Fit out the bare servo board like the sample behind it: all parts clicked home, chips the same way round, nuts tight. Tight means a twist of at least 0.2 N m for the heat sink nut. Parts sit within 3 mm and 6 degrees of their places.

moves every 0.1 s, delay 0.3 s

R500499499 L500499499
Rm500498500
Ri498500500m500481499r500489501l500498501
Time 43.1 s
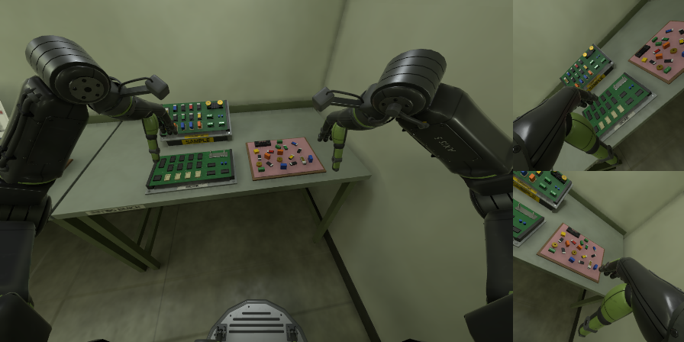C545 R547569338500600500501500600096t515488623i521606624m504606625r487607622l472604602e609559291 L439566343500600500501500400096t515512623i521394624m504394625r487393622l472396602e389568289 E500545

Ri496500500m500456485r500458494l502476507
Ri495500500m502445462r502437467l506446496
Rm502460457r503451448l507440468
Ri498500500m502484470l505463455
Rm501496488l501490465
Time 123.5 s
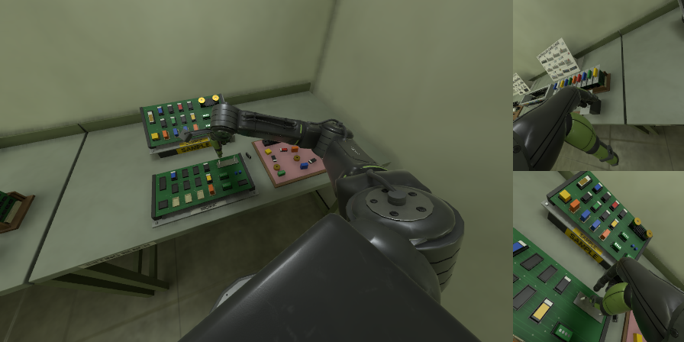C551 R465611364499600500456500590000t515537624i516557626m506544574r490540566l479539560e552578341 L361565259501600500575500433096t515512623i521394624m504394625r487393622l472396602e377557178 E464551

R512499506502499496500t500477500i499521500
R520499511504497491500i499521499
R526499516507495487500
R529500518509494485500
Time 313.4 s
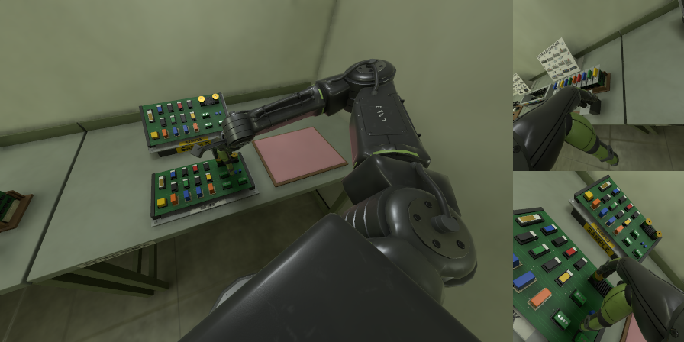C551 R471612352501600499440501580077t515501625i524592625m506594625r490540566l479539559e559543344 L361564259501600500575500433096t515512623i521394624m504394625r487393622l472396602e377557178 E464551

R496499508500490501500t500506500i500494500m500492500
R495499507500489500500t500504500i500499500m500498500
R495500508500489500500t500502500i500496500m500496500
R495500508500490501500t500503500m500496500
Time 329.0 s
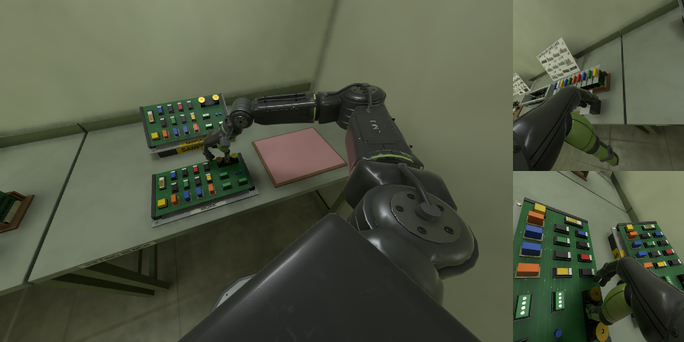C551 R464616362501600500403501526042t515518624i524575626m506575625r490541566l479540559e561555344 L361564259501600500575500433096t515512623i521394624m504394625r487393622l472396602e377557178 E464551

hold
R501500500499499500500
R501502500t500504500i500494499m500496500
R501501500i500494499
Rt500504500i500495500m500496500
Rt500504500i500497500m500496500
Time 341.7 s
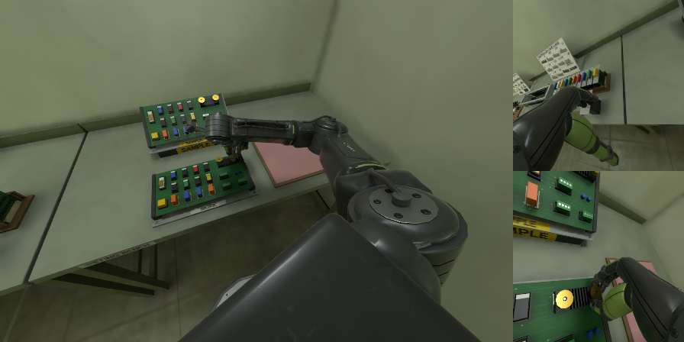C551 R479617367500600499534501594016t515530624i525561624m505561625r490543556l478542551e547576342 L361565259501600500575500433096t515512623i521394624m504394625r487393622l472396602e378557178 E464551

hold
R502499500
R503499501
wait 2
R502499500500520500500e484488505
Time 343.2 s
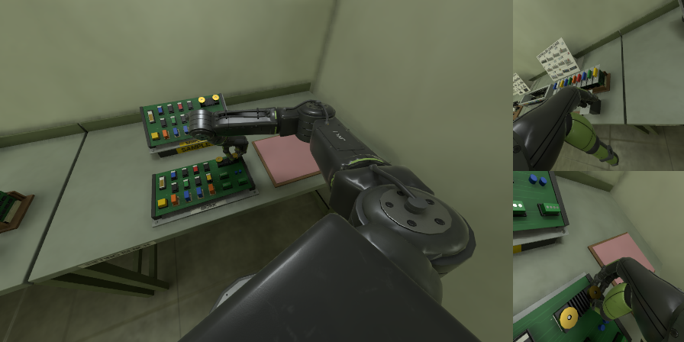C551 R479617367500600499570501572015t513530624i525562625m506558624r490543556l478542551e538566346 L361564259501600500575500433096t515512623i521394624m504394625r487393622l472396602e377557178 E464551

Rt501497500i500504500m500504500
Rt502490500i500512500m500513500r500498502l500499502e499493501
Rt504489500i500510501m500516501r500499504
R501492499t503492500i499507500m501511501r500498507l501498505e500487502
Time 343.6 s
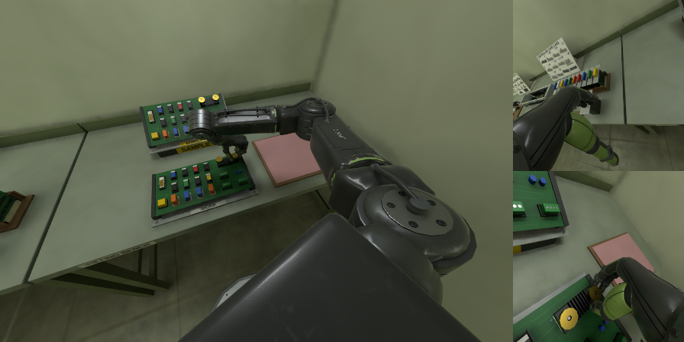C551 R479617367500600499570501571021t511527624i525564625m505561624r490543556l478542551e537564346 L361564259501600500575500433096t515512623i521394624m504394625r487393622l472396602e377557178 E464551

R502482499500499500500t502500500i499500500m501502501l501499503e500480502
R510473499500492500500t501491500i499511500m500510500r500500504e513474502
R522470499500480500500t500487500i500515500m500514500r500500502l501499503e535474502 Le500499500
R532474498500471500500m500512500r500500502e554480497
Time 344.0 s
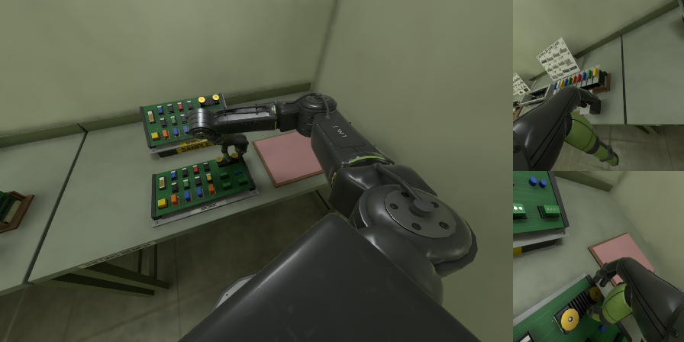C551 R479614367500600499570501571044t515517624i524575625m506576625r490541561l478540555e538557346 L361564259501600500575500433096t515512623i521394624m504394625r487393622l472396602e377556178 E464551

R537478498500466501500t500494500e564486490
R538480499500464501500r500499501l500500502
R537484498500464500500r500499501
R535483498500464500500
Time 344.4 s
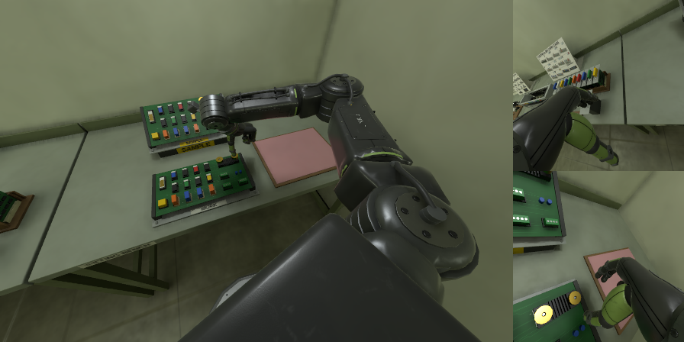C551 R489603367500600500543500590068t515505624i524589625m506589625r490541565l479539558e559548345 L361564259501600500575500433096t515512623i521394624m504394625r487393622l472396602e378557178 E464551

R535484499500463500500
R537484498500464500500e558503457
R539483498500466500500
R535484499500472500500
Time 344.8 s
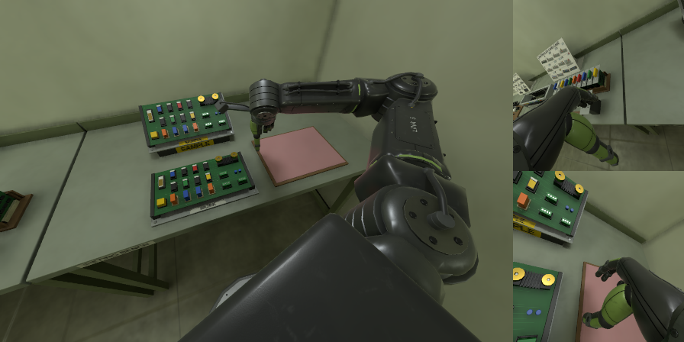C551 R506594366500600500482500598070t515504624i524589625m506589625r490540566l479539560e588548331 L361563259501600500575500433096t515512623i521394624m504394625r487393622l472396602e377557179 E464551

R527488499500480501500
R516492499500489501500
R507497500500496500500
hold
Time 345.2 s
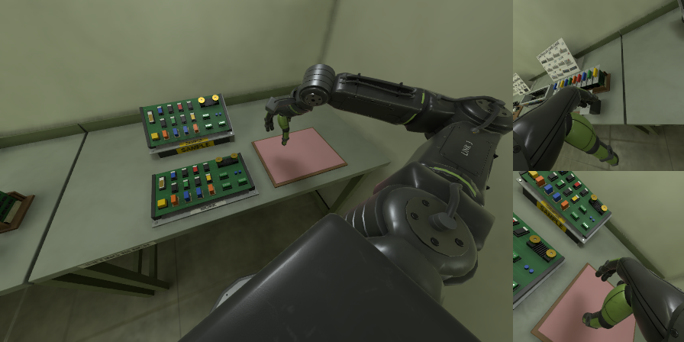C551 R520589366500600500446500584070t515504624i524589625m506589625r490540566l479539560e604551315 L361564259501600500575500433096t515512623i521394624m504394625r487393622l472396602e377557178 E464551

hold
hold
hold
R500499499
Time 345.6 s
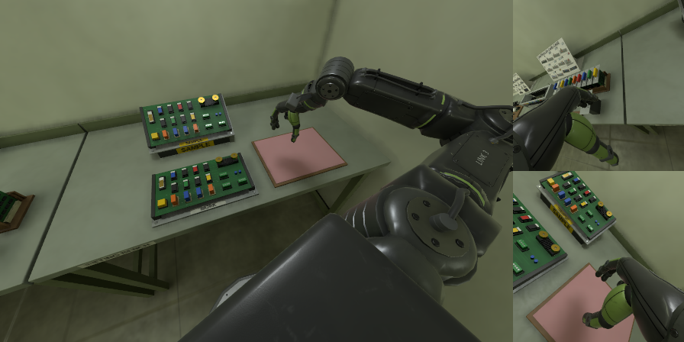C551 R523588365499600500440500580070t515504624i524589625m506589625r490540566l479539560e606551313 L361564259501600500575500433096t515512623i521394624m504394625r487393622l472396602e377557178 E464551

R499500499
R499500499
hold
hold
hold
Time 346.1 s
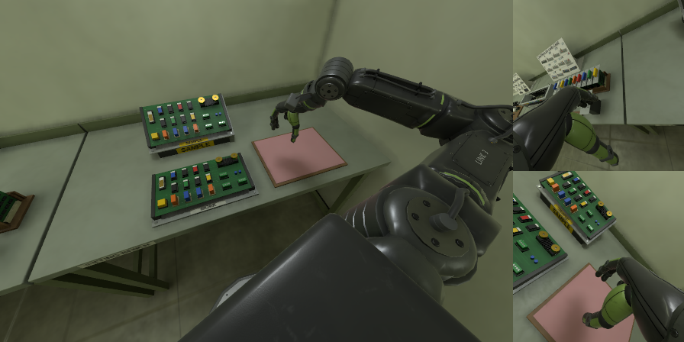C551 R522588365500600500441500580070t515504624i524589625m506589625r490540566l479539560e606551313 L361564259501600500575500433096t515512623i521394624m504394625r487393622l472396602e377557178 E464551

hold
hold
hold
hold
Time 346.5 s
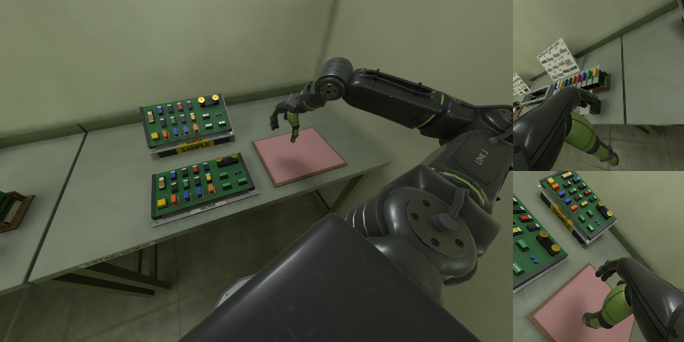C551 R522588365500600500441500580070t515504624i524589625m506589625r490540566l479539560e606551313 L361564259501600500575500433096t515512623i521394624m504394625r487393622l472396602e377557178 E464551

hold
hold
hold
hold
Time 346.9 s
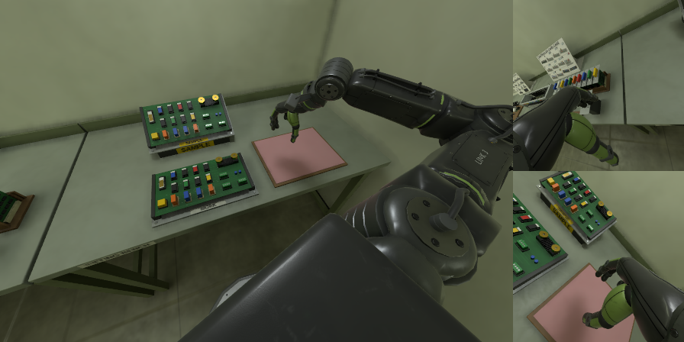C551 R523588365500600500441500580070t515504624i524589625m506589625r490540566l479539560e606551313 L361564259501600500575500433096t515512623i521394624m504394625r487393622l472396602e377557178 E464551

done
